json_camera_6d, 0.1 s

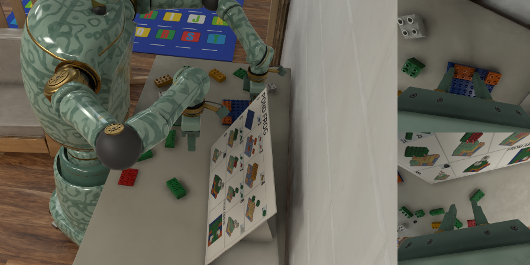R -18 25 1218, 0 70 71, -5 71 -70, 36. L 196 -102 1536, 0 70 71, -5 71 -70, 43. Base. Camera 1790, 0 -70 -71
{"right": {"position": [-0.018, 0.025, 1.218], "rotation": [0.999, 0.032, -0.033, -0.046, 0.709, -0.704], "gripper": 0.036}, "left": {"position": [0.196, -0.102, 1.536], "rotation": [0.999, 0.034, -0.033, -0.048, 0.712, -0.700], "gripper": 0.043}, "base": [0.000, 0.000, 0.000]}

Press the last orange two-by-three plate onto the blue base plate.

{"right": {"position": [-0.018, 0.025, 1.219], "rotation": [0.999, 0.033, -0.033, -0.046, 0.708, -0.704], "gripper": 0.036}, "left": {"position": [0.197, -0.101, 1.536], "rotation": [0.999, 0.035, -0.033, -0.048, 0.712, -0.700], "gripper": 0.052}, "base": [0.000, 0.000, 0.000]}
